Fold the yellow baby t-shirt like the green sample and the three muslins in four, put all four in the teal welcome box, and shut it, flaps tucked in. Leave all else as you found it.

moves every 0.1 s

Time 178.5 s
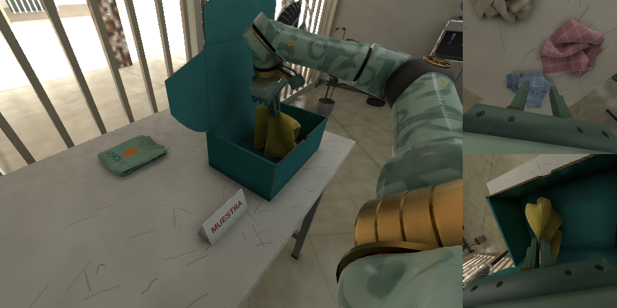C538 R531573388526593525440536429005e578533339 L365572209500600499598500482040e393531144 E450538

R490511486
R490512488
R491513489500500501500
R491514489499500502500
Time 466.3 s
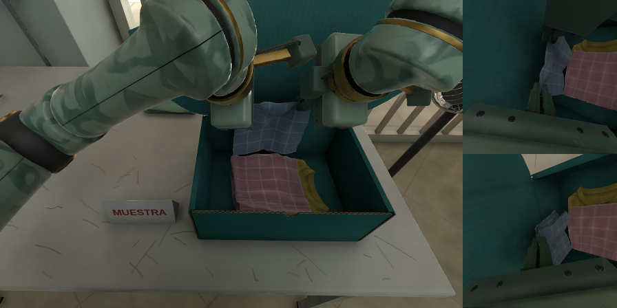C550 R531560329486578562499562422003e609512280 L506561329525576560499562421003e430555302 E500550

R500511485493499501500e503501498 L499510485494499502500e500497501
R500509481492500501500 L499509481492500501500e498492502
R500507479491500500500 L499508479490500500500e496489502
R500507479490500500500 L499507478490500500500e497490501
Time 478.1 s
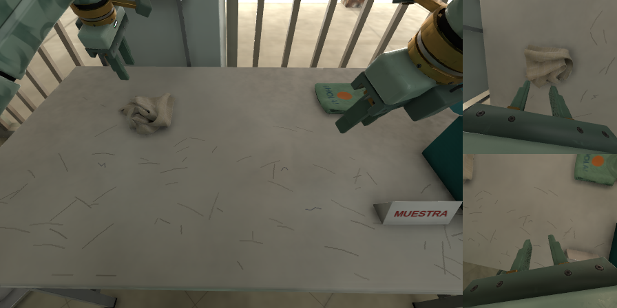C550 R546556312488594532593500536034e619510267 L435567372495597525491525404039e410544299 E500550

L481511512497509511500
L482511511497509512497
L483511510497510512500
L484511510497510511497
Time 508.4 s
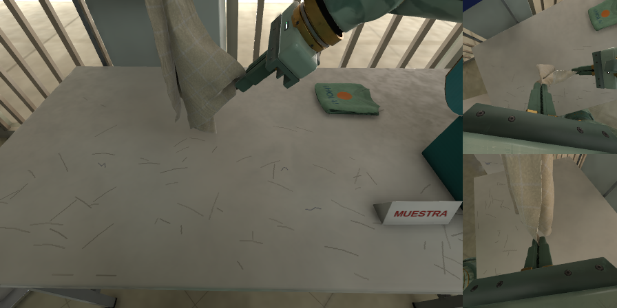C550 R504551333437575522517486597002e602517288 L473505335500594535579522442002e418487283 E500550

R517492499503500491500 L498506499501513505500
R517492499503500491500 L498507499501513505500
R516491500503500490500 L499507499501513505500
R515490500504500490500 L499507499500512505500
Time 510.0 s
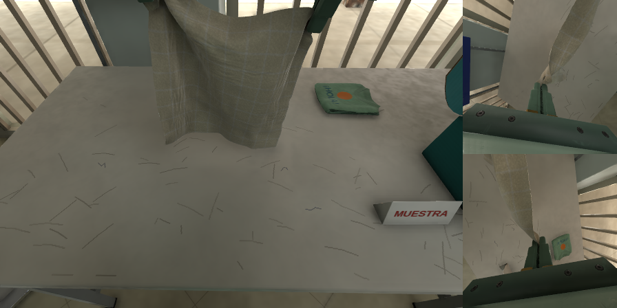C550 R529528335495591541504460591002e594488275 L471520335500591541507541409002e410502291 E500550

R505478501502502489500 L498508500501509504500
R503484500502502493500 L499505500501506503500
R502491499501501496500 L500502499500503501500
R501497499
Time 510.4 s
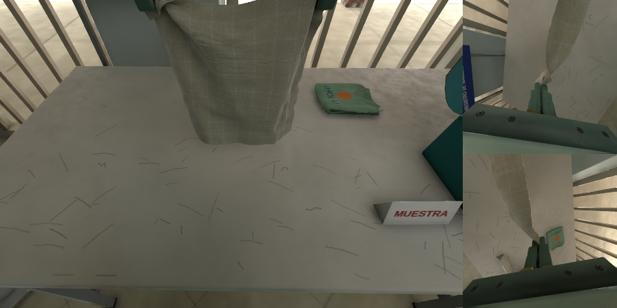C550 R531522335504591542501458591002e588482273 L470522335500591542499542409002e409505292 E500550

hold
hold
hold
hold
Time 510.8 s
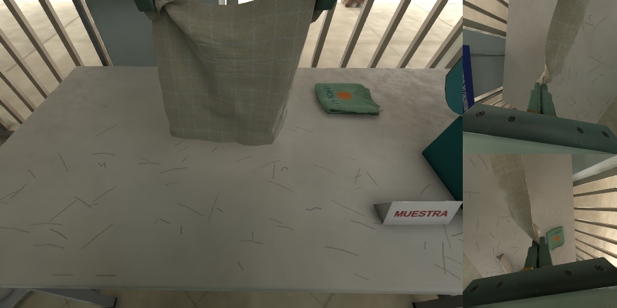C550 R531522335504591542501458591002e588482273 L470522335500591542499542409002e409505292 E500550

hold
hold
hold
hold
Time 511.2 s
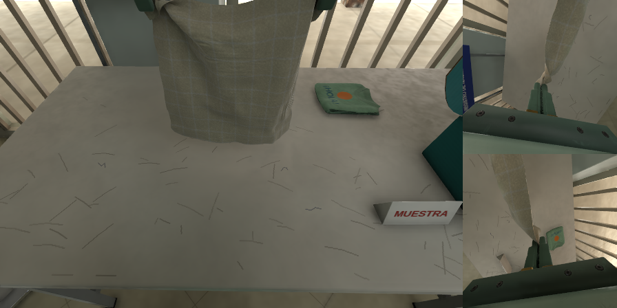C550 R531522335504591542501458591002e588482273 L470522335500591542499542409002e409505292 E500550

hold
hold
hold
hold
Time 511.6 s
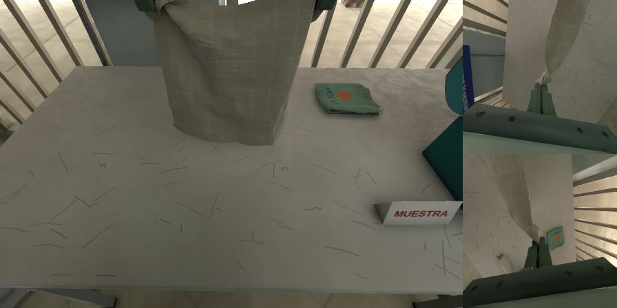C550 R531522335504591542501458591002e588482273 L470522335500591542499542409002e409505292 E500550

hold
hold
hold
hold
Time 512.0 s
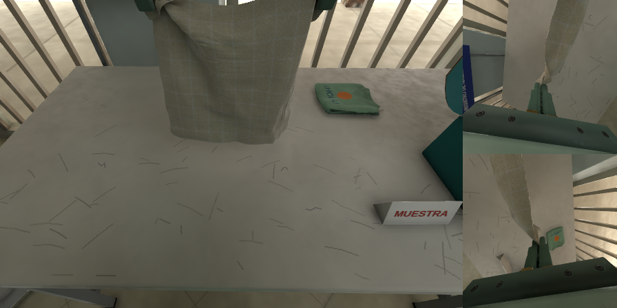C550 R531522335504591542501458591002e588482273 L470522335500591542499542409002e409505292 E500550

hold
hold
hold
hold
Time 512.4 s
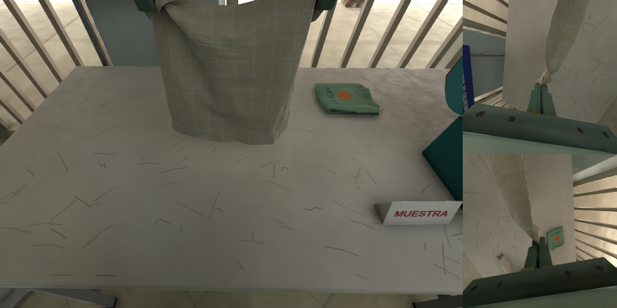C550 R531522335504591542501458591002e588482273 L470522335500591542499542409002e409505292 E500550

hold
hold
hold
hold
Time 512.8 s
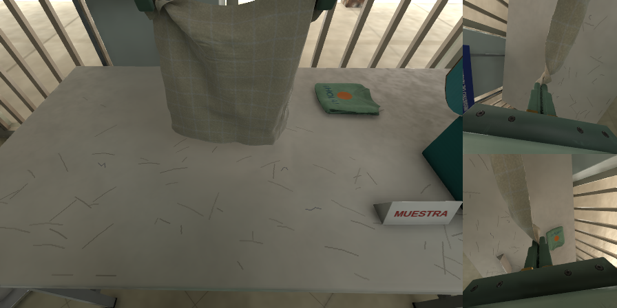C550 R531522335504591542501458591002e588482273 L470522335500591542499542409002e409505292 E500550

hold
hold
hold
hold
R501499506501500499500 L500500506501500500500
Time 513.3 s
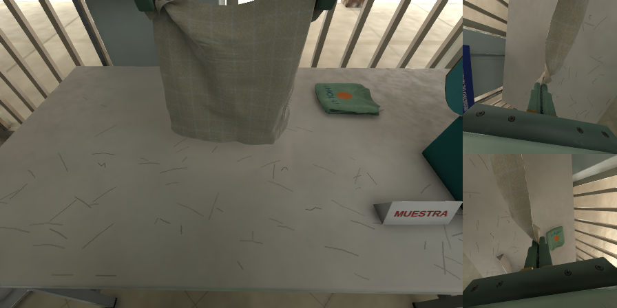C550 R531522335504591542501458591002e588482273 L470522335500591542499542409002e409505292 E500550

R501500513502501497500 L499499513502500500500
R501500520503502495500 L499499520502501500500
R502500524503503494500 L498500525503501500500
R502499526503503494500 L499499526504500500500
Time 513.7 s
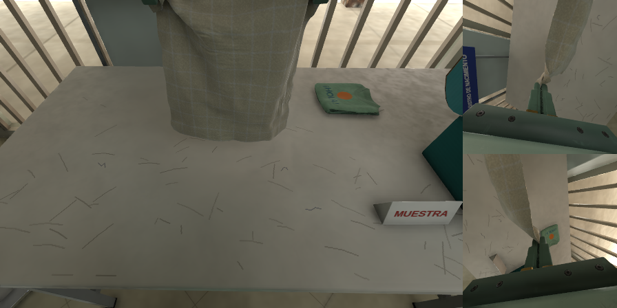C550 R531522343511589544501455590002e582482276 L470522344501590544499544410002e412509294 E500550

R502500527504503494500 L500499527504500500500
R501500527504503495500 L500498527504500500500e513513509
R501500526504502495500 L499499526504500500500e513515509
R501501526503502495500 L499501526504500500500
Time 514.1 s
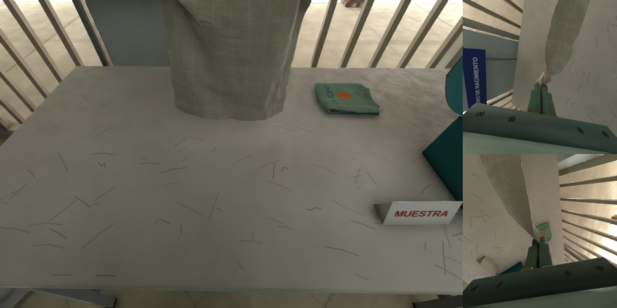C550 R532522354519586547502452588002e573483280 L469522354500588547499547412002e418514298 E500550

R501502525503502496500 L500502526504500500500
R500504526503502497500 L500503526504500500500
R501505526504502497500 L500504526504500500500
R500507526504502497500 L500506527
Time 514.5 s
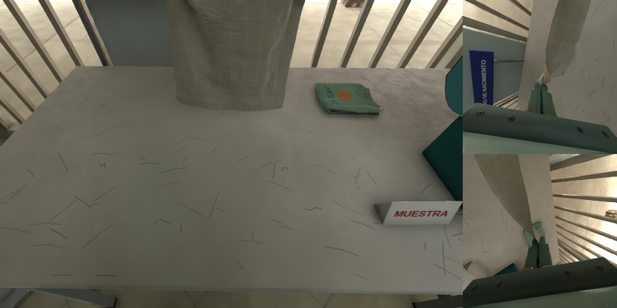C550 R533524365526583549501449586002e565487285 L469524366500586551499551414002e424518301 E500550

R500507524503501497500 L500507525503500500500
R500506519502501497500 L500506519504500500500
R500504513502501498500 L500503513
R500501506 L500500506
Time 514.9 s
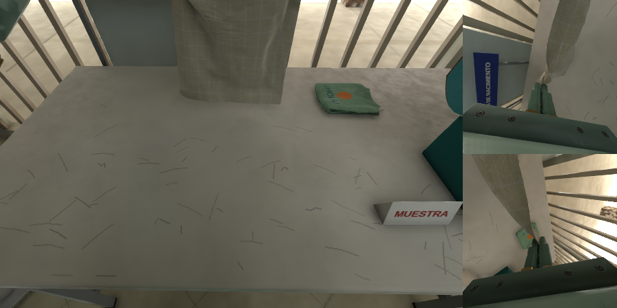C550 R533527375531580551501446584002e558492289 L469527376500584554499554416002e429521302 E500550

hold
hold
hold
hold
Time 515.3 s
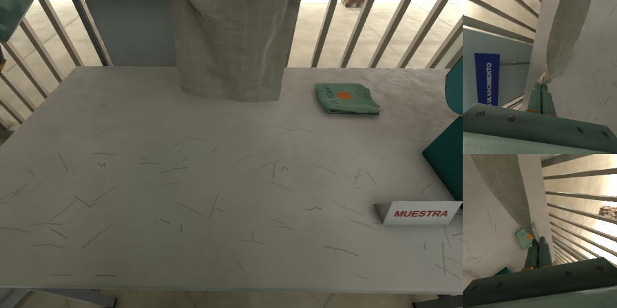C550 R533527376531580552501445584002e558492289 L469528377500584554499554416002e429521302 E500550

hold
hold
hold
hold
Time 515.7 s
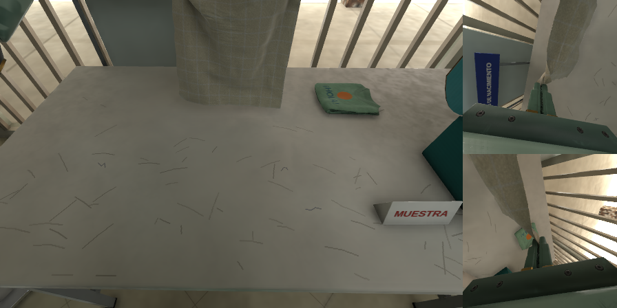C550 R533527376531580552501445584002e558492289 L469528377500584554499554416002e429521302 E500550

hold
hold
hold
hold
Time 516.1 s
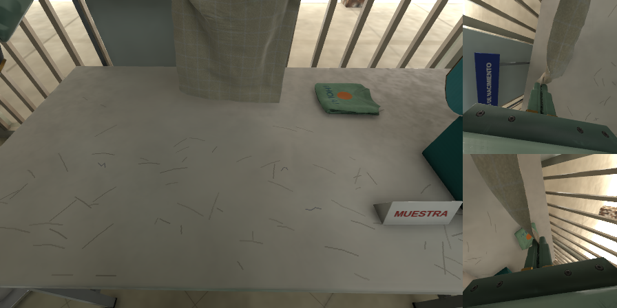C550 R533527376531580552501445584002e558492289 L469528377500584554499554416002e429521302 E500550

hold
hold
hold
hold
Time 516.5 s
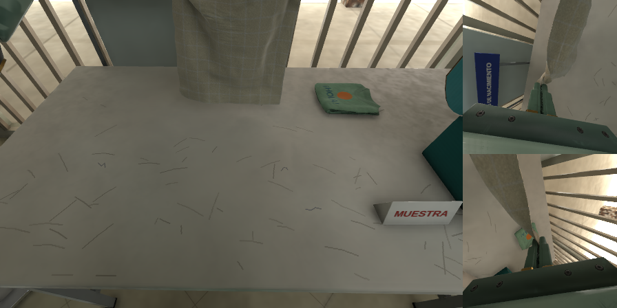C550 R533527376531580552501445584002e558492289 L469528377500584554499554416002e429521302 E500550

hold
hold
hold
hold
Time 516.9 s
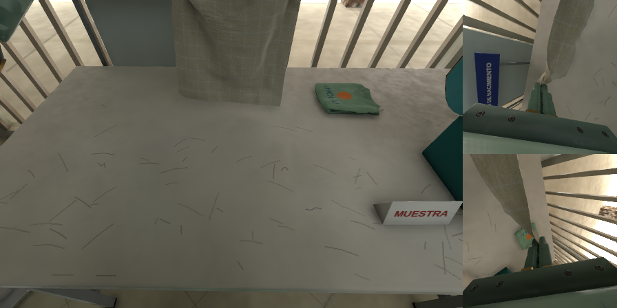C550 R533527376531580552501445584002e558492289 L469528377500584554499554416002e429521302 E500550

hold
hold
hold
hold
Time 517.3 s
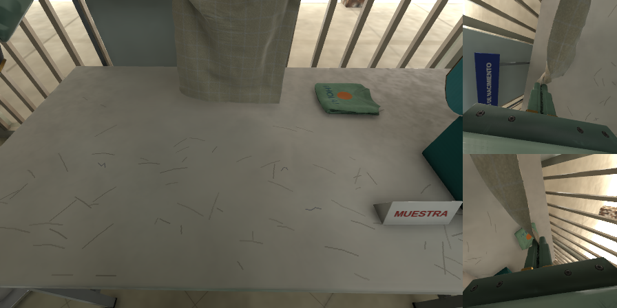C550 R533527376531580552501445584002e558492289 L469528377500584554499554416002e429521302 E500550

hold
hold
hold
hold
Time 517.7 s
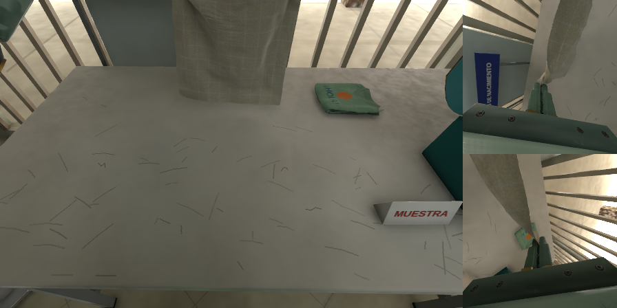C550 R533527376531580552501445584002e558492289 L469528377500584554499554416002e429521302 E500550

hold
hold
R500505498 L500504499
R500510497 L501510498
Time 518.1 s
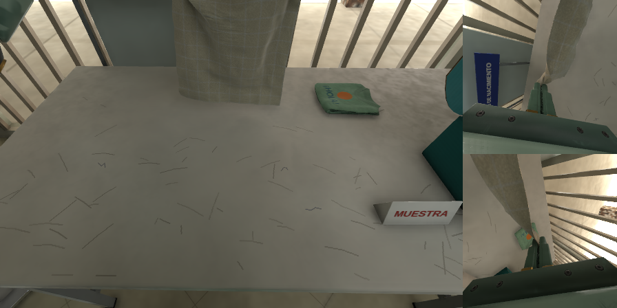C550 R533528376531580552501445584002e558492290 L469528377500584554499554416002e428522302 E500550

R500516496501500500500 L500516496501500499500
R500520494 L500520493
R500521491 L500522491
R500522490 L501522490500501500500
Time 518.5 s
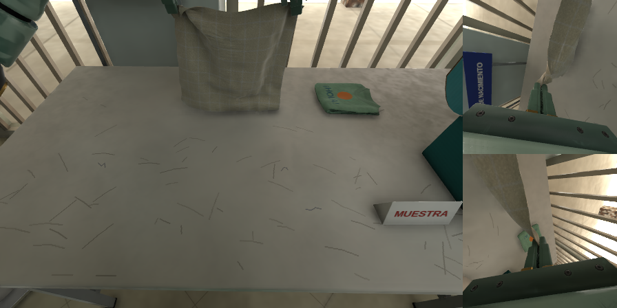C550 R533537373531579553501445583002e563493290 L469537374501583556499556417002e423529302 E500550

R501522489 L500522489
R500522487 L500522488499500500500
R500521485499500501500 L500522485498500500500
R500522482498500501500 L500522482498500500500
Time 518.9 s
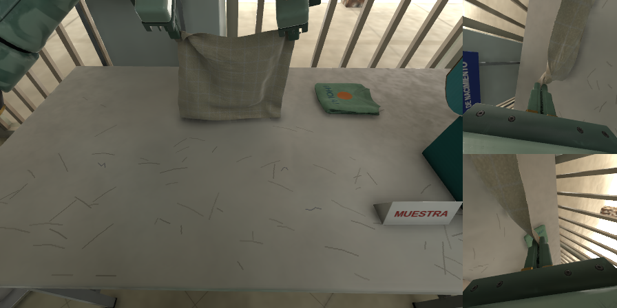C550 R533547368531580552501445583002e568494290 L469547369501583555499555417002e418535301 E500550

R500522480497499501500 L499523480497500500500
R500522478 L499523478497500500500
R500522477498500501500 L500522477497500500500
R500522477497500501500 L500523476497500500500e489513495
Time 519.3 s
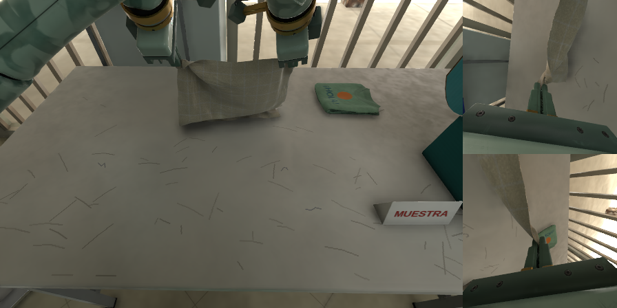C550 R533557359529581550501447585002e573495290 L469557360501585552499552415002e411540299 E500550

R500521477497499501500 L500522477497500500500e490513495
R500521477497499501500 L500522477497500500500
R500521477497499501500 L500521477497500500500
R500521477497500502500 L499521477497500500500
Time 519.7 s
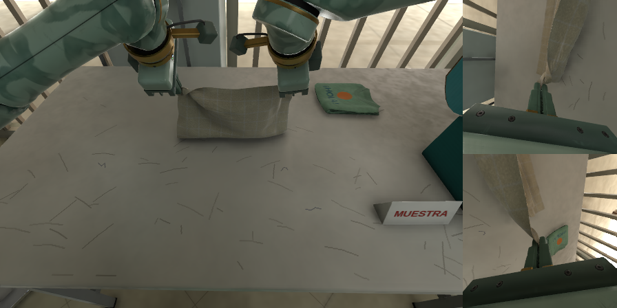C550 R532567349527584547501451587002e577497290 L469567350501587549499549413002e407546297 E500550

R500521477497500502500 L499521477496500500500
R500521477497499502500 L500521477496500500500
R500521477496499502500 L500520477496500500500
R500520477496499502500 L500520476496501501500
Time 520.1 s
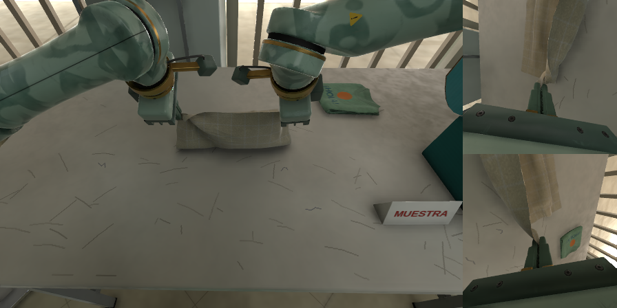C550 R532576339524587543501455589002e580500291 L469576340501589545499545411002e403549295 E500550

R500518477497499502500 L499518477497500501500
R500517476497499502500 L499517477497500500500
R500516476496499502500 L500516476496500500500e495509495
R500515476495499502500 L500516476495500500500
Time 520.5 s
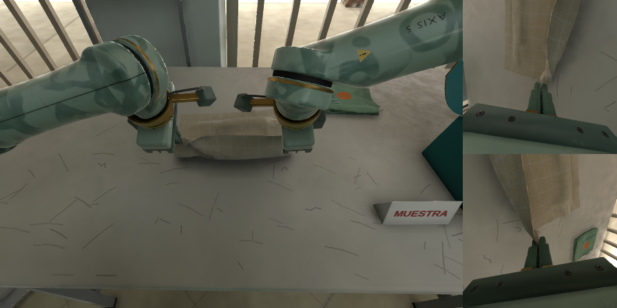C550 R532584329521590539501459591002e583503291 L468584330501591541499541409002e400552293 E500550

R500514476495499503500 L500514476494500500500
R500513476495499504500 L500514476494500500500
R500513476494499504500 L499513476495500500500
R500512476494499503500 L499512476495500500500
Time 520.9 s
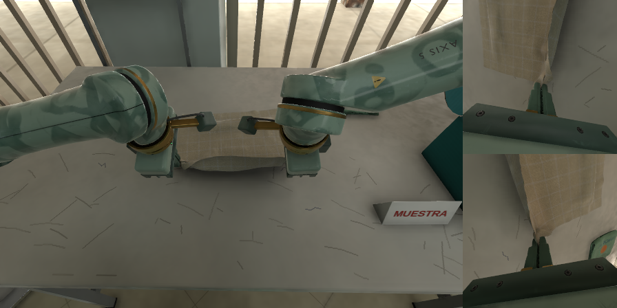C550 R532590319515593533502467594002e587507292 L468591320501594534499534406002e398554291 E500550

R500510477495499503500 L500510476494500500500
R500509478495499503500e507504500 L500509477494500501500
R500509479495499503500 L500508479495500501500
R500507480495499503500 L499507481495500500500
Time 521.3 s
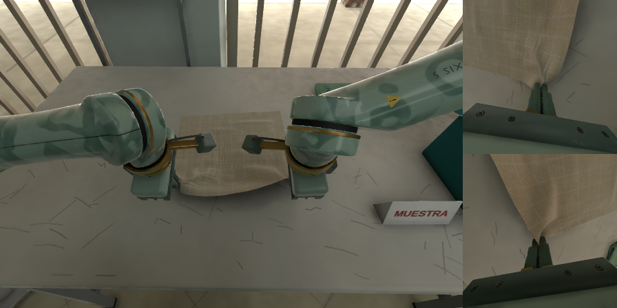C550 R532595309511596526501474596002e590509291 L468595310500597526499526403002e397554291 E500550

R500506481495499502500 L499506481496500500500
R500506482496499502500 L500506481496500500500
R500506482496500502500 L500505483496500500500
R500505483496500502500 L500505483496500500500e499505498
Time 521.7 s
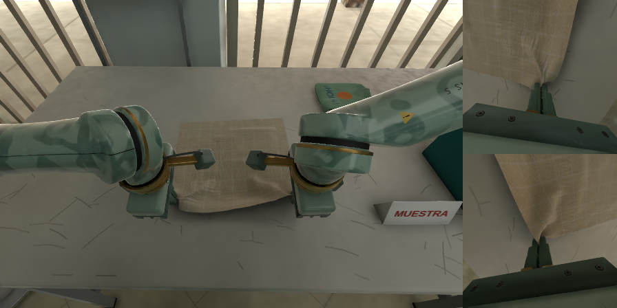C550 R532597301507598520501480598002e592512291 L468597302501598520499520402002e397554290 E500550

R500504484496500502500 L499504484496500500500
R500503485496500502500 L500503485496500500500
R500502488497499502500 L500502488496500500500
R500501492498499501500 L500501492
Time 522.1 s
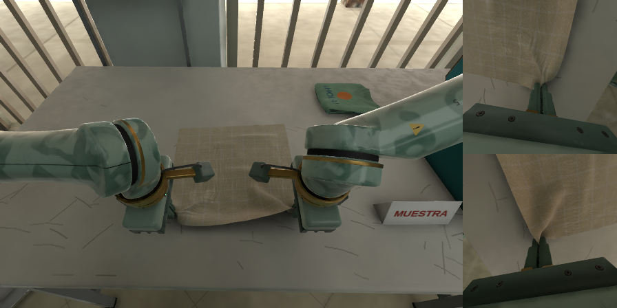C550 R532599295504599515501485599002e594514291 L468599296501599515499515401002e396555290 E500550

R500500496 L500500496
hold
hold
R501500500500500501500 L500497500
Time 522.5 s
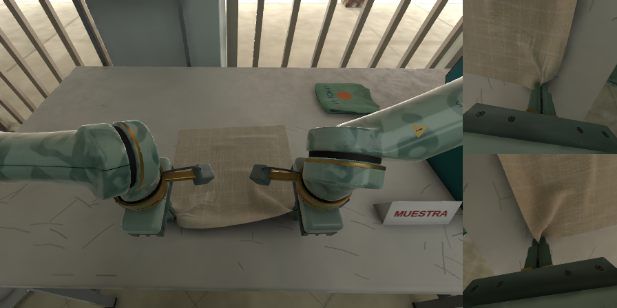C550 R532599294504599514501486599002e595514291 L468599295501599514499514401002e396555290 E500550

L500495500
R501500499500500501500 L500493500
R501500499500500502500 L500492500499501501500
R501500499 L500493501
